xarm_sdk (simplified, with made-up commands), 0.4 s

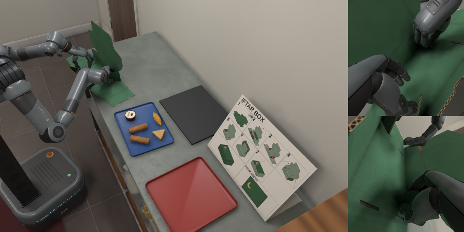R 562 -177 19, 51 -5 -86, 45 87 21, 0, tips 19 44 119, 25 59 124, 6 58 123, -13 56 121. L 502 -5 60, 1 -1 -100, -89 46 -2, 43, tips 16 -17 123, 26 -77 125, 6 -77 125, -15 -77 121. Base. Camera -158 -1345 1128, 50 47 -73, 69 -73 0
right.set_servo_cartesian([562.0, -176.6, 19.2, 165.9, 28.0, 146.0])
right.set_gripper_position(0)
right.move_thumb(19.2, 44.3, 119.5)
right.move_index(24.6, 58.7, 123.8)
right.move_middle(5.6, 58.1, 123.2)
right.move_ring(-13.4, 56.5, 120.8)
left.set_servo_cartesian([502.3, -4.9, 60.4, -179.0, -0.2, -117.6])
left.set_gripper_position(385)
left.move_thumb(16.2, -16.8, 123.4)
left.move_index(26.2, -76.7, 125.0)
left.move_middle(5.6, -76.9, 124.7)
left.move_ring(-15.3, -77.0, 121.3)
base.move(0.0, 0.0, 0.0)

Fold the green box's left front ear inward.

right.set_servo_cartesian([561.2, -178.5, 3.9, 167.4, 27.2, 146.7])
right.move_thumb(18.5, 49.8, 117.4)
right.move_index(23.6, 50.5, 121.2)
right.move_middle(5.6, 55.8, 122.1)
right.move_ring(-13.5, 53.9, 119.8)
left.set_servo_cartesian([497.3, -11.4, 57.1, -179.3, -0.3, -117.6])
left.set_gripper_position(377)
left.move_thumb(17.8, -17.3, 123.4)
left.move_index(26.4, -76.7, 125.0)
left.move_middle(5.6, -76.5, 124.1)
left.move_ring(-15.6, -77.0, 121.3)
